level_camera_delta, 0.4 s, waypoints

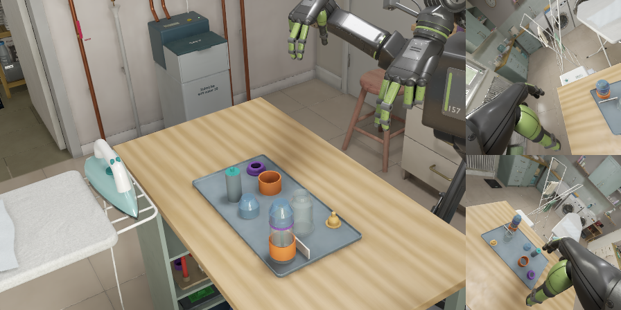R 159 562 1370, 1 100 0, -72 0 -70, 96, tips 15 -10 124, 24 102 125, 6 104 125, -10 40 69, -21 38 62. L 274 521 932, -1 100 1, 71 0 71, 96, tips 15 10 124, 24 -102 125, 6 -104 125, -10 -40 66, -21 -39 60. Base. Camera 1774, -4 54 84, 100 8 0

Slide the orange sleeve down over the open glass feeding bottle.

R460568477486522495480t500513501i500490500m500490500r500501497l500501498 L472570518519506515480t500489501i500512500m500509500r500500500l501500501 B500500500
